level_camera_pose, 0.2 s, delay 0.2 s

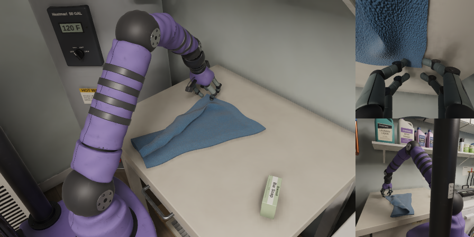R 66 659 947, 25 93 28, -79 3 61, 29, tips 18 -22 147, 18 24 146, -18 20 146, -18 -20 146. Camera 1582, -6 63 77, 100 9 0
R517665487525593528421503561029t500500500i500500500m500500500r500500500

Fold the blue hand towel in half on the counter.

R517665486525593528421503561009t501508500i500495500m500492500r500508500
